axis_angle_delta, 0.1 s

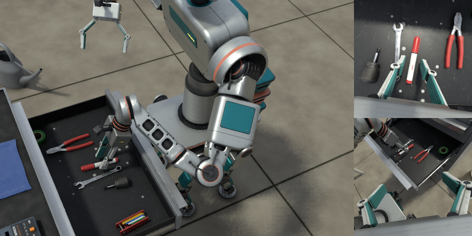R 448 -86 254, 36 58 -73, 84 -54 -1, 144. L 588 223 37, 40 -4 -92, -11 -99 0, 42. Camera 897 1176 1398, -36 -56 -75, -88 46 7

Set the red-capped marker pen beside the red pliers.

right position: 0.0 0.0 0.0; gripper: 14.4
left position: 0.5 0.0 -1.2; rotation: 0.01 -1.00 0.06 0.4
